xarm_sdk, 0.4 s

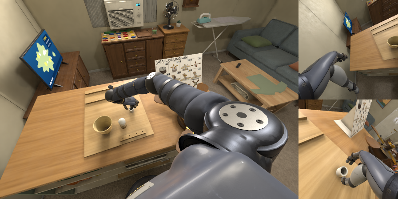R 582 -268 67, 1 0 -100, -19 -98 0, 50, tips 15 14 124, 24 79 125, 6 79 125, -10 40 66, -21 39 60. L 379 331 484, 0 0 -100, -100 0 0, 96, tips 15 12 123, 21 -106 124, 4 -106 125, -13 -107 122, -28 -104 102. Base. Head -40 50. Camera 109 -50 761, 49 -41 -77, -64 -77 0
right.set_servo_cartesian([582.1, -268.0, 67.1, -179.8, -0.3, -11.0])
right.set_gripper_position(443)
right.move_thumb(15.0, 14.4, 124.2)
right.move_index(23.7, 79.3, 125.3)
right.move_middle(6.0, 79.4, 125.1)
right.move_ring(-9.9, 40.4, 65.7)
right.move_little(-21.5, 38.9, 59.6)
left.set_servo_cartesian([378.7, 331.0, 483.8, -180.0, 0.0, -90.0])
left.set_gripper_position(850)
left.move_thumb(15.0, 12.0, 123.1)
left.move_index(21.1, -105.7, 124.2)
left.move_middle(4.0, -106.2, 125.3)
left.move_ring(-12.5, -106.9, 121.5)
left.move_little(-28.1, -104.4, 102.2)
base.move(0.0, 0.0, 0.0)
head.move(-39.8, 50.4)

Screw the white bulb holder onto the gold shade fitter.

right.set_servo_cartesian([582.2, -268.4, 44.5, -179.9, -0.3, -11.0])
right.set_gripper_position(444)
right.move_thumb(15.1, 14.3, 124.2)
right.move_index(23.5, 79.6, 125.3)
right.move_middle(6.0, 79.5, 125.0)
right.move_ring(-10.0, 40.4, 65.8)
right.move_little(-21.3, 39.0, 59.6)
left.set_servo_cartesian([378.9, 331.7, 483.6, -180.0, 0.0, -90.0])
